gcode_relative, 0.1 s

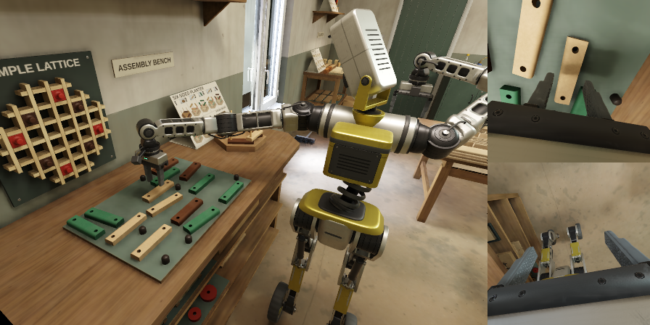R 378 -142 295, 0 0 -100, 0 -100 0, 110. L -326 652 76, 1 0 -100, -1 100 0, 48. Base. Camera -909 -13 632, 78 39 -49, 46 -88 3

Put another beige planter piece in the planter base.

G4 P0
